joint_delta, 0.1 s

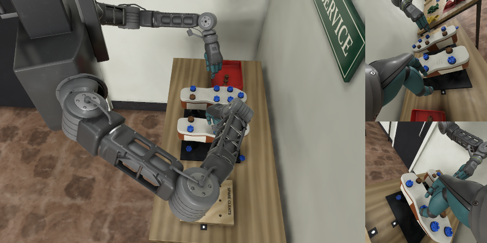R joints 69 52 -88 104 107 -56 -60, 445 -127 198, 0 1 -100, -18 98 1, 21, tips 15 22 124, 15 73 126, 6 43 74, -10 41 66. L joints 42 39 -45 87 85 -76 -58, 539 172 194, 0 0 -100, -4 100 0, 22, tips 15 -21 124, 15 -72 125, 6 -43 74, -10 -41 66. Torso joints 432. Base. Camera 153 -757 1107, 16 60 -79, 96 -27 -1

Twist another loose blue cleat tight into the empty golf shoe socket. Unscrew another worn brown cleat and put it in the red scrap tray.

R480519493517529423321499t500499501i500500500m500500500r500500500 L523477480502532426416499t500500500i500500500m500500499r500500500 B500500500
